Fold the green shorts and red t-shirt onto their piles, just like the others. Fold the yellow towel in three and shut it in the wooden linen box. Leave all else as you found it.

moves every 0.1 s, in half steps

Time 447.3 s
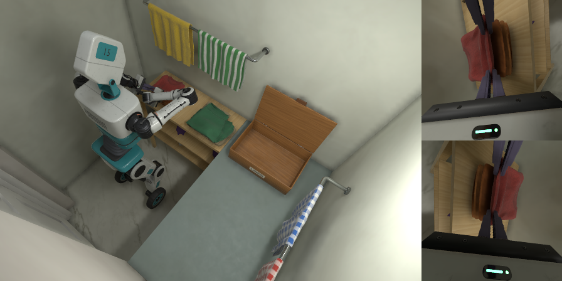C559 R433854546528572563544432559007e481776483 L409854564555572542456568441007e312791578

R495506492498500502500 L497508492
L498504498
hold
hold
hold
R500502498498500502500 L498500496498500502500
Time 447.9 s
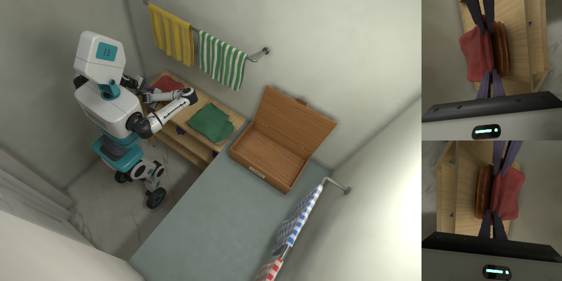C559 R432855545527573563545433559007e481777484 L409855563555573542456567441007e312792578

R498504494496498502500 L497502492496498502500
R497502492496498502500 L497504492496498504500
R498502494496500502500 L495504492
R500502496496500502500 L496502496498500502500
hold
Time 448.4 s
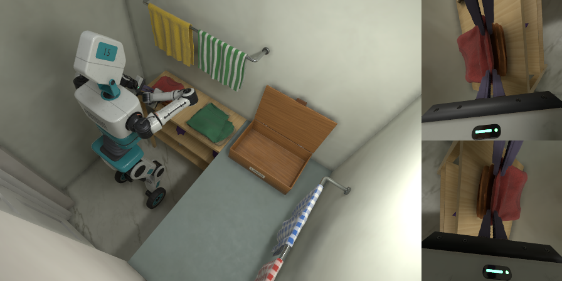C559 R432856543525576560545436562007e481776483 L408856562553575540455565438007e312792578

hold
hold
R500500500500500500523 L500500500500500500523
hold
hold
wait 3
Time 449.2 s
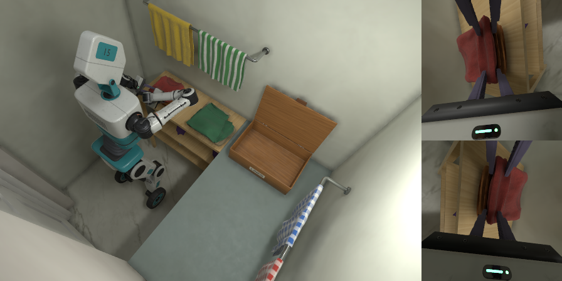C559 R432856543525576560545436562030e481776483 L408856562553575540455564438030e312792578

hold
hold
R498498498500500502500 L498498498
R495498494498500502500 L495496494498500502500
R491496489496500504500 L491494489494500503500
R487492485492500505500 L489492485491500507500
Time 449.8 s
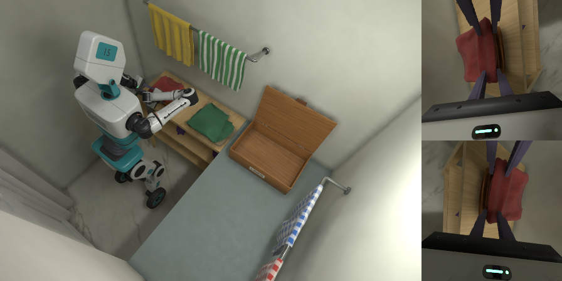C559 R430855541523578558547438563030e482776482 L407855560551577537454561436030e312791578

R485484483489500509500 L487486483489500509500
R486478481487500511500 L486480481487500511500
R489474485487500509500 L487474483487500509500
R495468492489500507500e505468486 L493468487489500507500e500466502
R498466494491500507500 L497466490491500507500
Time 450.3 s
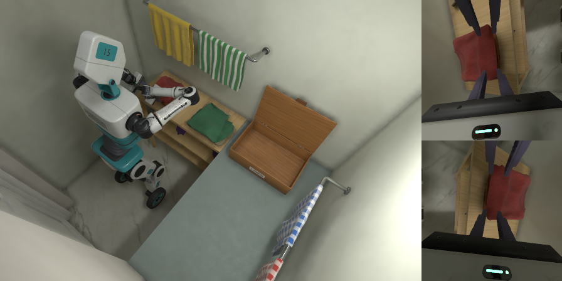C559 R427848538517585550551449569030e483770479 L404848556545585529449551430030e312784578

R500466496491500507500 L499466492491500507500
R502466498 L500466496
R504464500 L502464500498500500500
R508464505502500498500 L506464504502500498500
R513464509506500498500 L511466509504500496500
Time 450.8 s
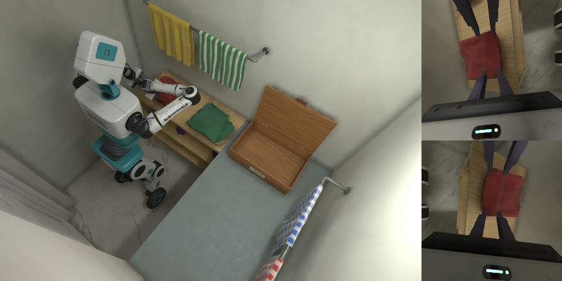C559 R428838538515586548552452570030e485764475 L404838555544586527448548429030e312778578

R517470511506498498500 L515468513504500494500
R519470514506498497500 L519470516504500494500
R521472518506500497500 L519472518504500496500
R523476518506500498500 L520476520504502496500
R525478518504500498500 L522478520504502496500
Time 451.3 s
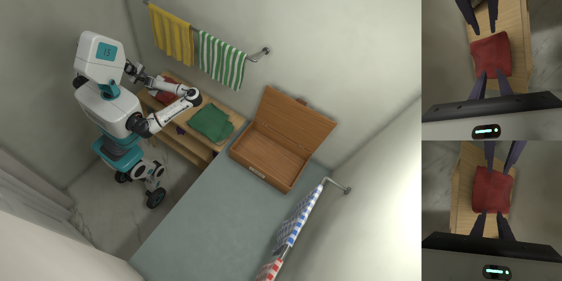C559 R434830542516583553551447568030e488762470 L410830560547583530450553432030e313775578

R523478518504500496500 L520480520504500496500
R521482518504498498500 L516484519
R517488513504498498500 L515486515502500498500
R511494509 L511492509502500498500
R506496504e498492498 L505496506
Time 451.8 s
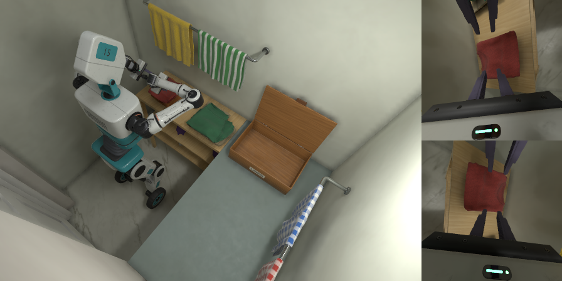C559 R439827546517581555549444567030e489761467 L414827564549581532451556433030e315774578

R502498502 L502498504
hold
R500500500
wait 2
R502500502 L502500502 B499500500
R504500504 L504500504 B497500500
R507500509 L505500506 B495500500
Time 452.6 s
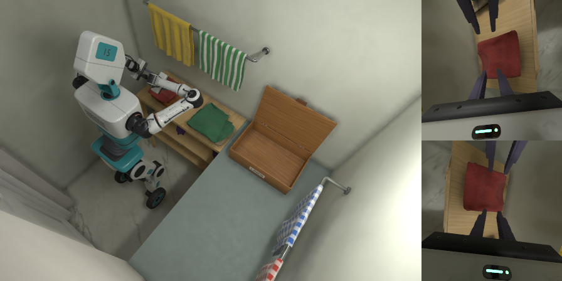C559 R439827546517581556549444567030e489760466 L414826564549581532451556433030e314774578

R509500511 L507500511 B493500500
R511500513 L511500515e502496500 B492500500
R511500515 L513500517e502494500 B490500499
R513500517 L513500517 B488500499
R514500519 L514500519 B487500500
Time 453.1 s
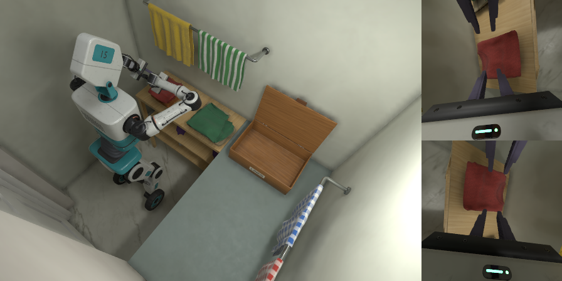C559 R439827546517582555549444567030e486761462 L414827565549581532451556433030e313773574

R516500521 L516500521 B486500500
R518500524 L518500524 B486500500
R518500524 L518500524 B485500500
R518500526 L518500524 B484500500
R516500525 L518498524 B484500499
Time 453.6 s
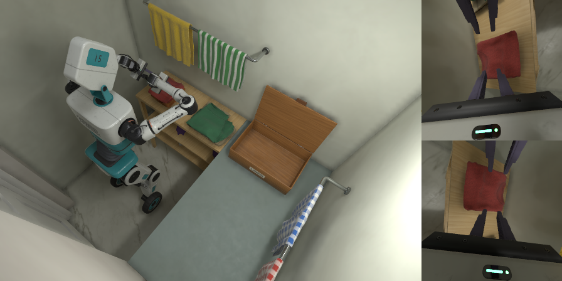C559 R439827546517582555549444567030e481762456 L414827564549582532451555433030e310774568

R516498523 L518498524 B485500499
R518500524 L518500524 B485500500
R518500524 L516500523 B485500500
R514500521 L514500521 B486500500
R514498519 L514500519 B488500500
